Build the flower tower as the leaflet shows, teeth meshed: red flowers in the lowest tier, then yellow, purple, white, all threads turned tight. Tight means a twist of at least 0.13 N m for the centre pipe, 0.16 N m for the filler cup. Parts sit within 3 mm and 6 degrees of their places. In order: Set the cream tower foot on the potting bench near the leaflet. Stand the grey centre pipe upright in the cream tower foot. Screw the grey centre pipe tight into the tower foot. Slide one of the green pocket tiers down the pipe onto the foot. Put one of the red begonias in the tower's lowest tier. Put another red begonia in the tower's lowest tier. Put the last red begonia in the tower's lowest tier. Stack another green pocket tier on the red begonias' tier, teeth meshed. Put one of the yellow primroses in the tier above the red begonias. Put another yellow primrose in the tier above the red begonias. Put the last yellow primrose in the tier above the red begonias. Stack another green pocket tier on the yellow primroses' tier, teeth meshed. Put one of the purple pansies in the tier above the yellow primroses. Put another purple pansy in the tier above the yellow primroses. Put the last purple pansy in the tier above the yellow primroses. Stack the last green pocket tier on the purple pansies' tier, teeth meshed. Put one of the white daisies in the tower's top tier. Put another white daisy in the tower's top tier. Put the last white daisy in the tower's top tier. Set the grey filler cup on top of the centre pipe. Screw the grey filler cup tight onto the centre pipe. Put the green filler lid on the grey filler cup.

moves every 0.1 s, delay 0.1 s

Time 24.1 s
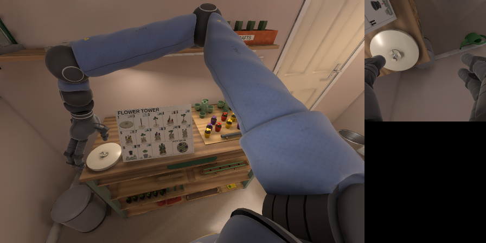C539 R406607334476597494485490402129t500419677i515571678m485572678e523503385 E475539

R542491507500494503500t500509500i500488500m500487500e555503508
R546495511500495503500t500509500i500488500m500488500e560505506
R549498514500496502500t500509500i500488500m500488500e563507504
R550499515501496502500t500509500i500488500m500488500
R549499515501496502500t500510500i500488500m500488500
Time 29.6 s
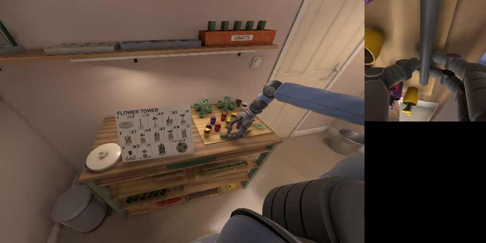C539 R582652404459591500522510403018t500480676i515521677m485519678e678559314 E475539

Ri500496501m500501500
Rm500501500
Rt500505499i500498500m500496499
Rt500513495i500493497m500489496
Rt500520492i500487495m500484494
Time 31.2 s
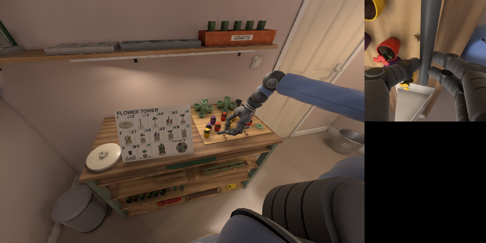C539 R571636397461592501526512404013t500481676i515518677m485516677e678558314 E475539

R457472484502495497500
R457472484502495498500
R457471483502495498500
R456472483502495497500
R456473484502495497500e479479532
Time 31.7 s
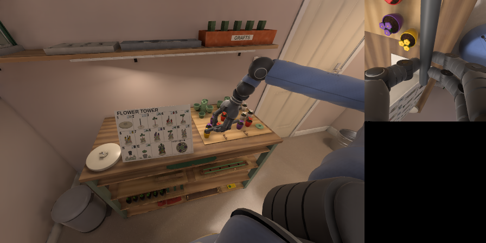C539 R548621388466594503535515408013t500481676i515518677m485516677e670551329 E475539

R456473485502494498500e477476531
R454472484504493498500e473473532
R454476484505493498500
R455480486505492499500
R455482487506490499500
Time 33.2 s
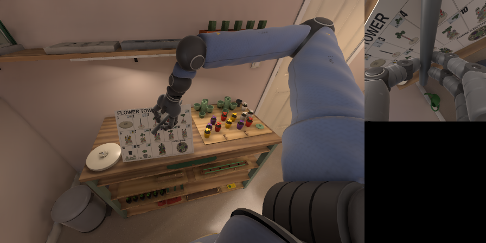C539 R469599370462589526581545462013t500481676i515518677m485516677e602511380 E475539

R456498491512487499500e455490514
R456498491512487499500e452491512
R457499491512487499500e453493510
R459500492513487498500
R459500492513488497500
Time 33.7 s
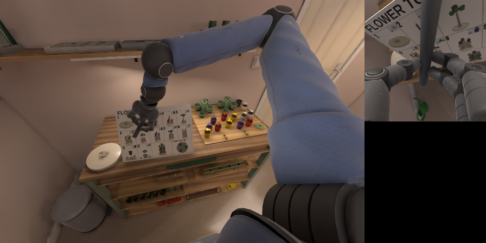C539 R445599366457583535588548494013t500481676i515518677m485516677e573504386 E475539

R459501492513488497500
R459502492514488498500e450490499
R460502492514488498500e450476490
R461503492514488497500e452482491
R462504493514489497500e456497497
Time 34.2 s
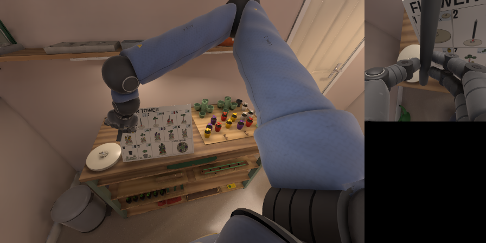C539 R423601362452576545588540527013t500481676i515518677m485516677e542495384 E475539

R466508496514489498500e459506498
R468510498514490498500e463509499
R471513498515490499500e464513499
R472515499515490499500
R475518501516491500500
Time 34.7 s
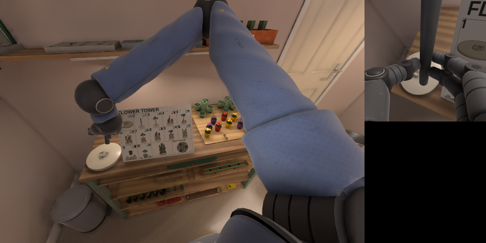C539 R406607361446566553582527550013t500481676i515518677m485516677e523497382 E475539

R478522503516491500500
R480524504516491500500
R481524504516492501500e482538508
R482524504515492501500e489541510
R485521504514493501500
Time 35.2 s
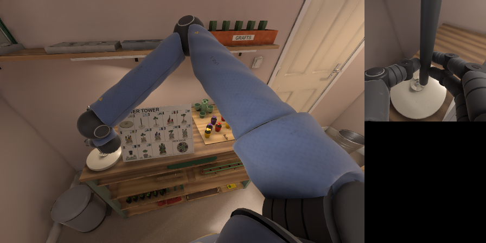C539 R393621364436548560571507570013t500481676i515518677m485516677e506515384 E475539

R490514503510495501500
R495508501506497501500
R499503500
R500500499501500500500t500516493i500486495m500487495
Rt500512495i500489496m500490497
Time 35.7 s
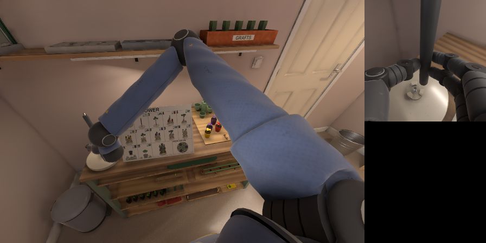C539 R390625365432540562567500574013t500481676i515518677m485516677e504520385 E475539

hold
R499499498
R498501495t500513495
R496504491
R494508488
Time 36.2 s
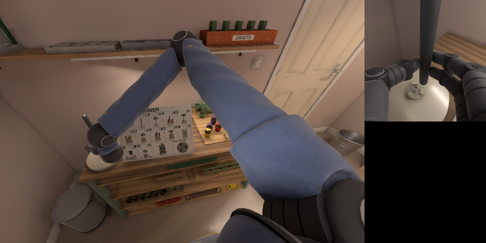C539 R389626364432540562567500574014t500481676i515518677m485516678e503521385 E475539

R493511486
R495509490
R498505495t500515494i500488495m500488495
R500502497t500517493i500486495m500487495
Rt500519492i500485494m500485494
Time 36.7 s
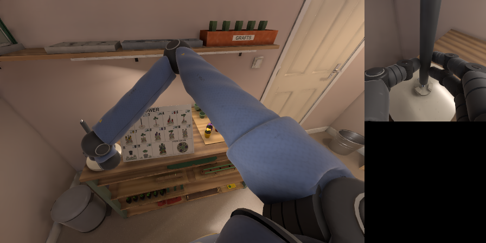C539 R387631360432541562567500574013t500481676i515518677m485516678e497528384 E475539

R500499498
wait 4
R500499497
hold
hold
hold
R500499498500500499500
hold
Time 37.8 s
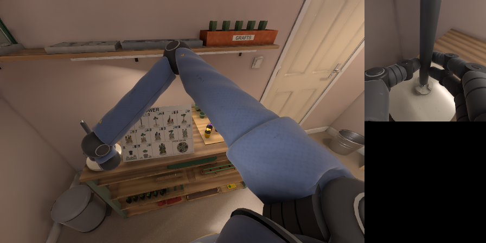C539 R387631360432540562567500574013t500481676i515518677m485516678e497528384 E475539

R500501498
R500504498
R500506498
R500505498
R500503498
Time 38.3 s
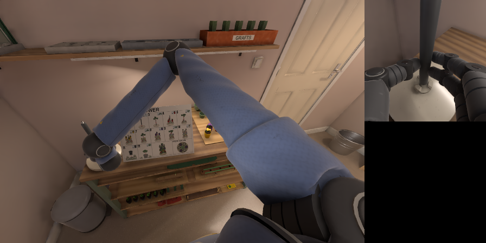C539 R387633360433541562567499574013t500481676i515518677m485516678e496529384 E475539

R500501498
hold
hold
Ri500483493
hold
Rt500514494i500487495m500489496
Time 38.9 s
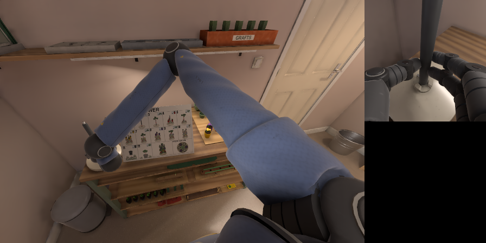C539 R387635361433541561567500574013t500481676i515519678m485516678e496530384 E475539

Rt500505499i500496499m500496499
Rt500499500i500501500m500501500
Rt500498500i500502500m500502500
Rt500497500i500503500m500503500
Rt500496500i500504500m500504500
Rt500492500i500508500m500511500
Rt500493500i500506500
Rt500495500
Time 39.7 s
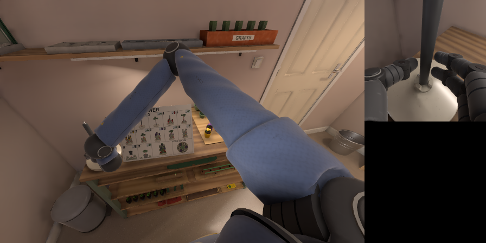C539 R387634360433541561567500574029t500474676i515526678m485524678e496530384 E475539

hold
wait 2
R499498498
R499495498500499499500
R500491498500498497500
R500478499499496492500
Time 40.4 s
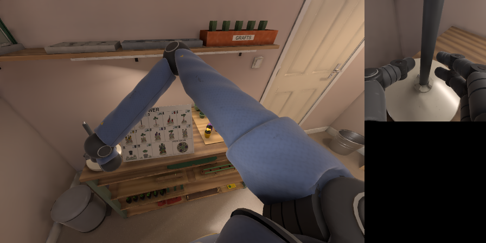C539 R387633361433542561567499575035t500471676i515529678m485529678e497526383 E475539

R499465499499494486500
R498455498499492482500
R498453499498491480500
R498452501498491480500
R497454501498491480500
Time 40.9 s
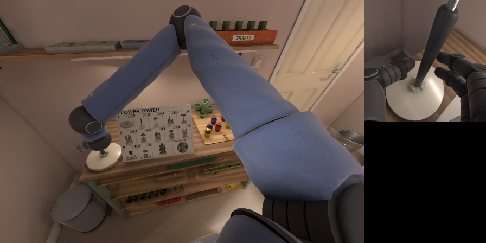C539 R387613361440561551553482583036t500471676i515529678m485529678e508497378 E475539

R496457502496491478500
R496463501493491477500
R496477501487491475500e500493496
R495490501482492473500e486505498
R495498502480492473500t500503500i500496500m500496500
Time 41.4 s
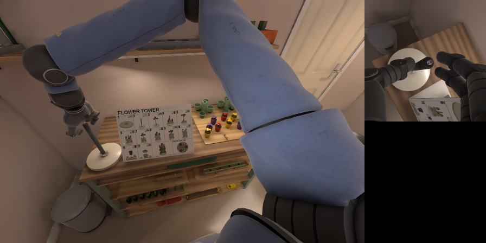C539 R386597362465588531527478594036t500471676i515529678m485529678e509486373 E475539

R495498502479489473500t500504499i500497499m500497499
R495498500480488475500t500503500i500497500m500497500
R497498499488493485500t500505499i500496499m500496499
Rt500510497i500491498m500492498
Rt500502500i500498500m500499500
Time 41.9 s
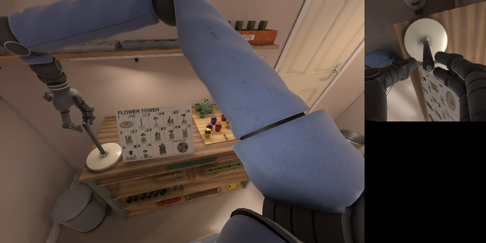C539 R385596362499600499506501600028t500475676i515525678m485525677e494487366 E475539

Rt500496501i500502501m500502501
R499500499t500494502i500505501
Ri500503501m500502501
R498500499
R498500499
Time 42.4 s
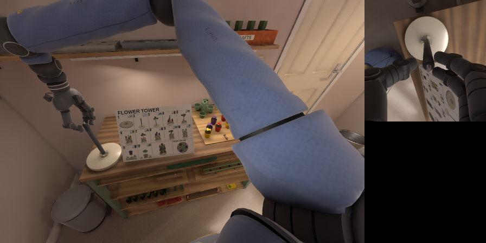C539 R385596362500600499506501600027t500475676i515524678m485524678e493487366 E475539

R499500499
hold
hold
hold
R500500500t500501500i500498500m500499500e497498497
R500500501t500505499i500495499m500496499e497495495
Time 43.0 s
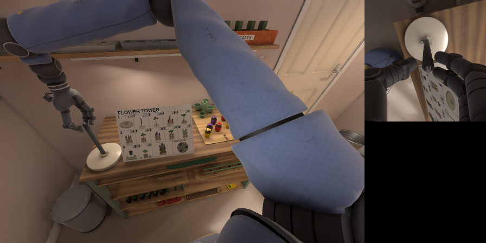C539 R385597362500600499506501600028t500474676i515525678m485525678e493487366 E475539

R500499500t500504500i500494500m500495500
Rt500504500i500495500
Rt500503501i500495500m500496500
Rt500504501i500495500m500495500
Rt500504500i500495500
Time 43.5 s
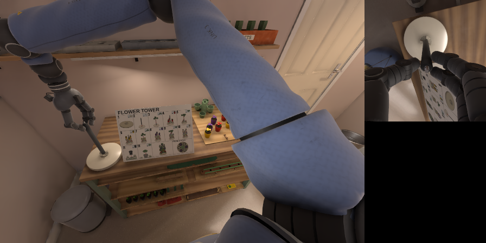C539 R385597363500600499506501600017t500480676i515518678m485519678e493486365 E475539

Rt500501500i500495500m500496500
Ri500499500m500495500
Rm500495500
Rt500507498i500495498m500497499
Rt500514495i500489496m500493497
Rt500515494i500488496m500492496
R499499499500503500500t500515494i500488496m500490496
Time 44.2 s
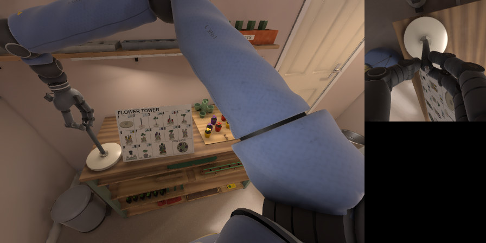C539 R385597363500600499506501600008t500483677i515514678m485514678e493486365 E475539

R499499499500521500500t500514494
R499499499500539500500
R499499500500546500500t500516493i500488495m500489495
R499499500500548500500t500519492i500486494m500487494
R499499499500549500500t500520491i500485494m500486494
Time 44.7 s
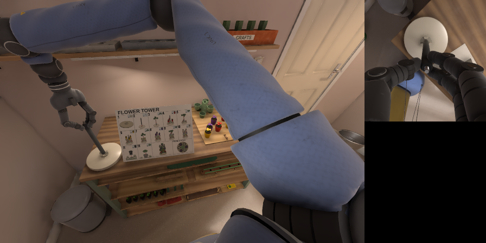C539 R384597363499600499568501574007t500483677i515513678m485513678e493493369 E475539

R499499499500549500500
R499499500500546499500
R500499500500544499500e496510503
R500499499501543500500e498497498
R500499499501542500500e498496497
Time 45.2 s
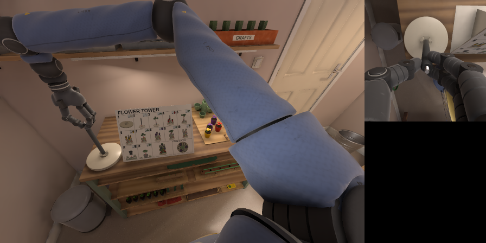C539 R384597363500600499600500502007t500484676i515512678m485513678e492498372 E475539

R500499499500542500500
R500499500500542500500e499502500
R500499500500543500500e499497498
R500499499500542500500
R500499499500542500500e498502500
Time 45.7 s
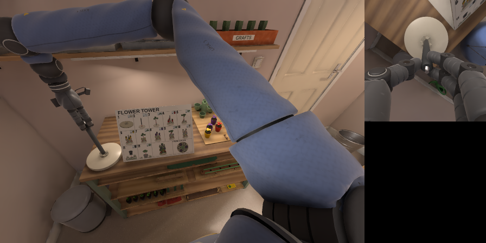C539 R384597364500600500563500422006t500484676i515512678m485513678e492498372 E475539

R501499499500542500500e499495497
R501499498501541500500
R500499499501542500500e499506502
R500499499500542500500e499497498
R501499498500542500500
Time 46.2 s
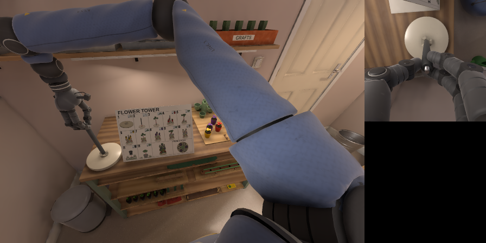C539 R385597364500600500495500400006t500484676i515512678m485514678e493497371 E475539

R500499498500542500500e498506502
R500499499500542500500e499497498
R500499498501543500500e500499499
R500499498501542500500e499507503
R500499498500542500500e499499499
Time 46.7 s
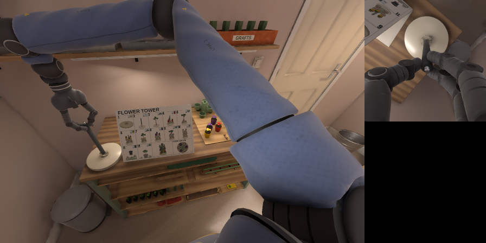C539 R385597364500600500418500442006t500484676i515512678m485514678e493498372 E475539

R500499498500543500500e499497498
R500499498501546500500
R499499498500546500500e499504501
R499499498500545500500e499498498
R499499498501543500500e499504501
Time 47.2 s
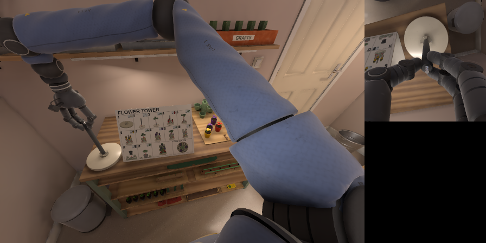C539 R385597363500600499401501516006t500484676i515512678m485514678e493497371 E475539

R499499498501543500500
R499499499500541500500e498508503
R499499499500530500500e499500499
R500499499500514500500
hold
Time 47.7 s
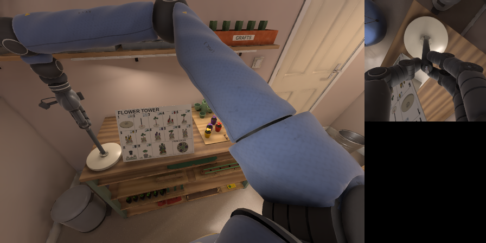C539 R385597363500600499434501576006t500484676i515512678m485514678e493499372 E475539

hold
R500499499501498500500t500513494i500490496m500490496e499495497
Rt500504499i500497499m500497499e499491495
R500499499501497500500t500499500i500501500m500501500e499491495
R500499500500494500500t500498500i500502500m500502500e499491495
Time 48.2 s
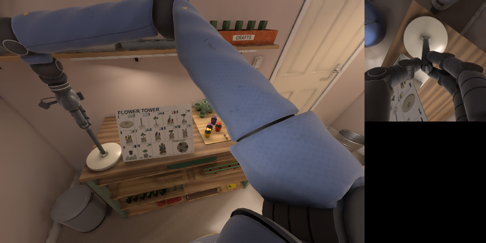C539 R385597363500600500434500575008t500483677i515513678m485514678e493496371 E475539

R500499500500478500500t500497500i500503500m500504500
R500499500500460500500t500496500i500506500m500505500e499487493
R501499500500453500500t500494499i500510500m500507500
R500499499500452500500t500496500i500509500
R500499499500452500500t500499500i500504500e498486490
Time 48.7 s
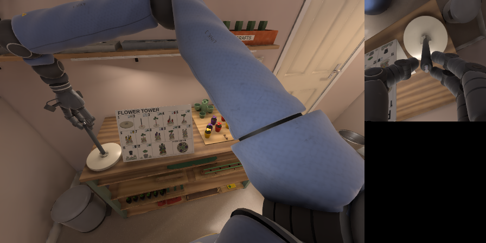C539 R386598363500600500403500523022t500476676i515521678m485521678e493490367 E475539

R499499500501452500500
R499497500501452500500i500499500
R499498499500451500500e496485488
R499499499500454500500e497490491
R499499499500458500500
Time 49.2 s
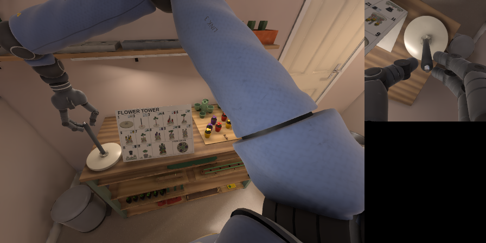C539 R385597364500600500430500429024t500476677i515523678m485523678e492479360 E475539

R499499500500458500500
R499499499500454500500
R498499498500452500500e493485484
R498498499501451500500
R498498499501449500500
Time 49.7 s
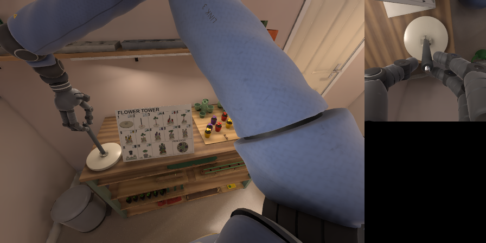C539 R385597364500600500511500401024t500476677i515523678m485523678e490471352 E475539

R499498498500450500500
R499499498500450500500e492485480
R499499498500450500500
R499498498500450500500
R499499498501450500500
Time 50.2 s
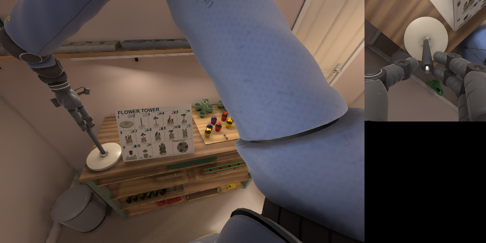C539 R384597364501600500584499445024t500476677i515523678m485523678e487463343 E475539

R500499498500450500500e491487478
R499498497500450500500
R499498498500450500500
R500499498500450500500
R501499498500450501500
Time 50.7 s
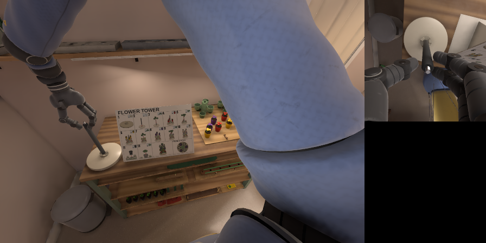C539 R384597363501600500592499538024t500476677i515523678m485523678e483456330 E475539

R501499498500449500500e489492477
R501498499500451500500
R501498498500455500500e492498488
R501499499500459500500e498501500
R500500499500473500500
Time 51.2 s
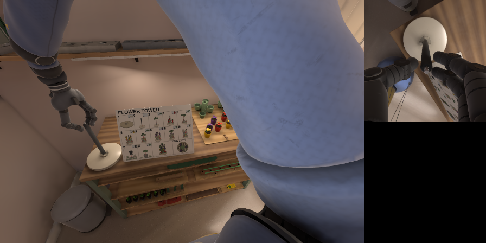C539 R385597363500600500525500597024t500476677i515523678m485523678e478451319 E475539

R500499499500490500500
hold
Rt500502500i500498500m500499500
Rt500505500i500495500m500495500
R501499499500500500500t500505500i500495500
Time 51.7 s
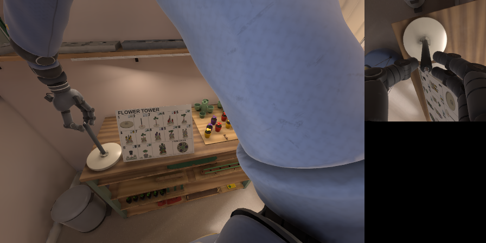C539 R385597363500600500509500600020t500478677i515521678m485521678e478451318 E475539

Rt500505500i500495500m500495500
R500499499t500502500i500495500m500495500
Rt500500499i500495500m500495500
Ri500495500m500499500
Ri500495500m500501500
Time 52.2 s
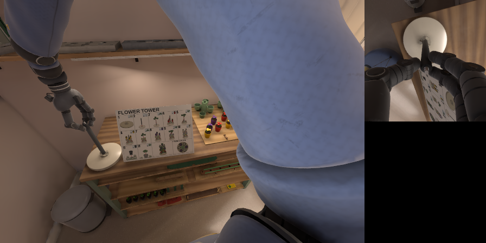C539 R385597363500600500509500600012t500480676i515513678m485516678e478451318 E475539

Ri500494500
Rt500504499i500497499m500495499
Rt500511496i500493496m500490496
Rt500515494i500490494m500487495
Rt500512495i500491496m500490496
R500498499500516500500t500512495m500490496
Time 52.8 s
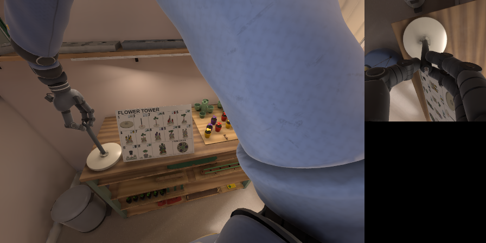C539 R385598363500600500509500600007t500482676i515509677m485515678e478451318 E475539

R499498499500537500500
R499498499500548501500t500513495m500488496
R499498499500550501500t500515494i500490496m500487495
R499498499500551500500t500517493i500488495m500485494
R499498499500551500500
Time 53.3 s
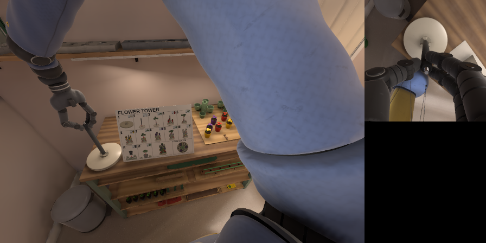C539 R384598363500600500568500573007t500483676i515509677m485515678e482455328 E475539

R499499499500551500500m500484494
R499499499500551500500
R499498499500551500500e505517523
R499499499500551500500
R499499499500551500500
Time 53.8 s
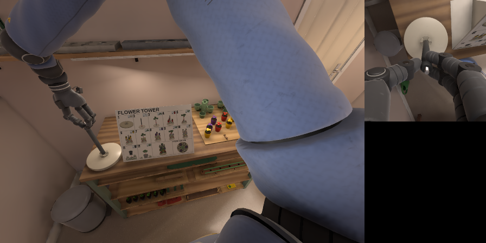C539 R384598364500600500599500483006t500483676i515509677m485515678e487463342 E475539

R499499499500551500500e503519520
R499499499500550500500
R499499499501551500500
R499499499501551500500e502520518
R499499499500550500500
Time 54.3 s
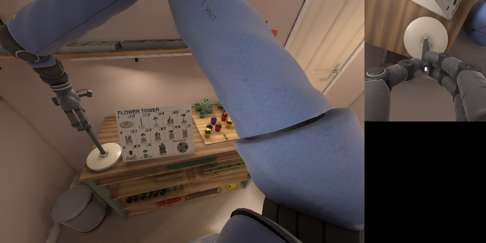C539 R385598364500600500540500408006t500483676i515509677m485515678e491472354 E475539

R499499499500549500500e501520515
R499499499500549500500
R499499499501549500500e500519513
R499499499501548500500
R499499499500548500500e499517511
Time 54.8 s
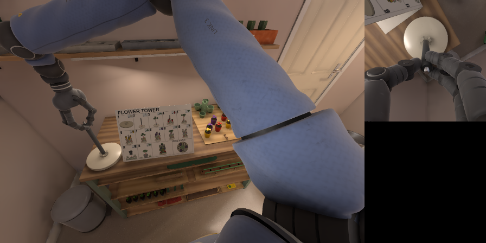C539 R385597364500600500447500415006t500483676i515509677m485515678e493482363 E475539

R500499499500549500500
R500499499501549500500
R499499499501548500500e498517509
R499499499500548500500
R499499499500549500500e497516507
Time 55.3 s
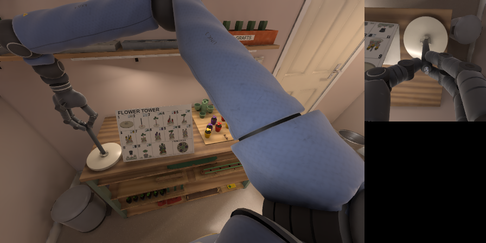C539 R386598363500600500400500492006t500483676i515509677m485515678e494491369 E475539

R500499500500542500500t500517492i500489496m500483493
R500500500501523500500
hold
R500500500500501499500
hold
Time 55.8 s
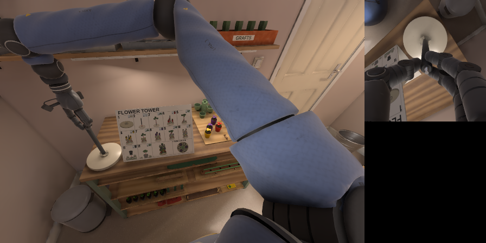C539 R385598363499600500413499549006t500483676i515509677m485514678e494497372 E475539

hold
R501499500501498500500t500511495i500493497m500489495e499495497
R501499500501497500500t500503499i500498499m500497499e500491495
R501500500500497500500t500499500i500501500m500501500e499490494
R501499501500494500500t500498500i500502500m500502500e499490494
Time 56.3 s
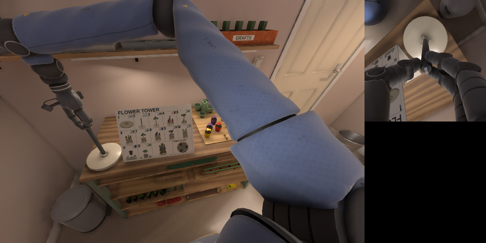C539 R385598363500600500412500548008t500482676i515509678m485515678e493493370 E475539

R501499502500477500500t500497500i500503500m500503500
R501500502501460500500t500495500i500507500m500506500e498487492
R501500501501452500500t500494500i500513500m500507500
R500499500500451500500t500497500i500512500m500505500
R499499500500451500500i500510500m500502500e496485488
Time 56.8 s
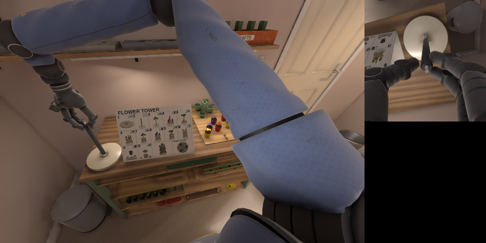C539 R386598364500600500401500489023t500476676i515520678m485522678e494486366 E475539

R499498500501451500500t500501500i500502500
R499498499501454500500i500498500
R499499499500457500500
R498499499500458500500
R498499499500454500500
